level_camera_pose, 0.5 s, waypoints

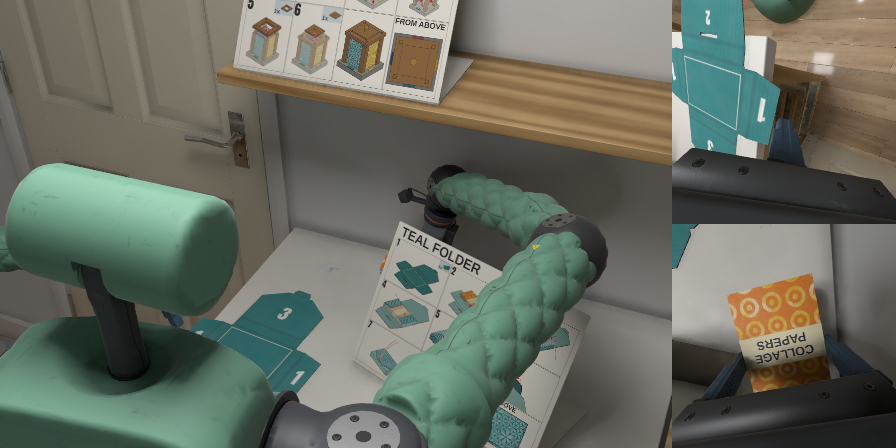R 130 1193 1529, -23 97 8, 35 0 94, 102. L -402 1241 1419, 38 90 -22, -77 44 46, 0. Base. Camera 2065, -3 58 82, 100 5 0
R533798632477597508535500594102 L399810605538590478423544546000 B500500500

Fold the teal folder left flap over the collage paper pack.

R501793644477597510540500592091 L399811605538590478423544546000
